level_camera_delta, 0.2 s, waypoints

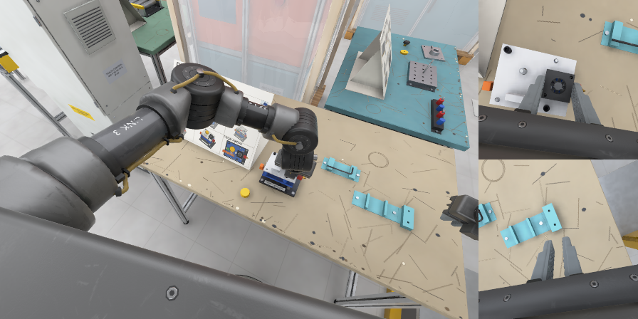R 543 536 187, 24 92 30, 79 0 -61, 14. L 184 613 391, 20 89 40, 89 0 -45, 41. Base. Head 14 55. Camera 1578, 0 82 57, 100 0 0

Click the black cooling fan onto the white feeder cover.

R500500499 L500499500500500500490 B500500500
